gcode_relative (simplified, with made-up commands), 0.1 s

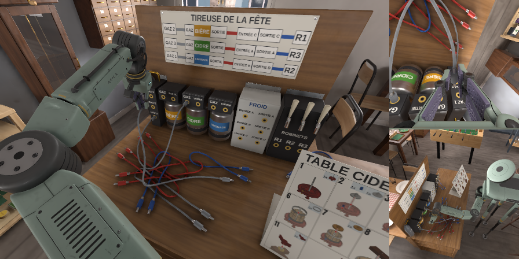R 703 451 219, 25 21 -94, -22 96 16, 15. Base. Camera 235 33 563, 72 30 -63, 38 -92 0

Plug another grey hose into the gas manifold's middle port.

G91 G1 X12.5 Y11.7 Z-19.1 A1.8 B1.7 C-2.9 S0.0
